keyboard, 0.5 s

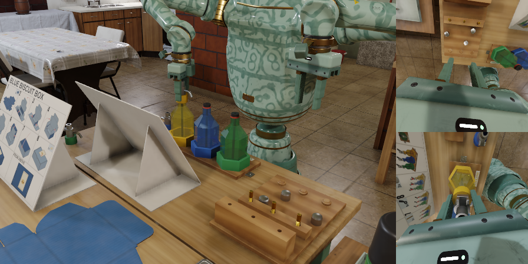R -54 399 1181, 0 100 0, 43 0 90, 40. L 263 283 798, -1 100 0, -63 -1 78, 39. Base. Camera 590, 0 42 91, 100 -1 0

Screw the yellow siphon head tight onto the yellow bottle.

R> f1 z70
